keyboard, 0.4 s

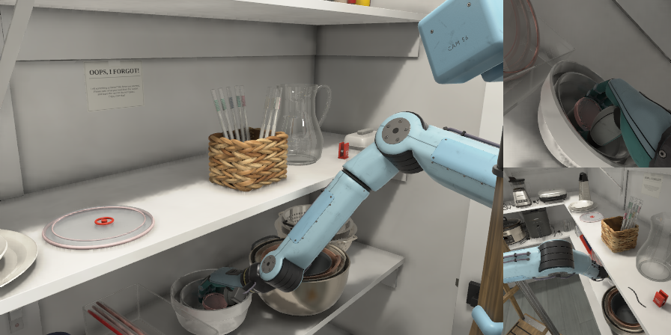R -89 620 989, -31 92 23, -74 -38 55, 55, tips 15 11 125, 21 81 125, 4 79 125, -12 75 122, -27 76 109. Camera 1614, 0 26 97, 100 0 0

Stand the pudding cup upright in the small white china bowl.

> d10 r56 s7 i2 j3 z19 thumb -1 -11 -1 index 0 11 0 middle 0 13 -1 ring 0 15 0 little 0 15 -1
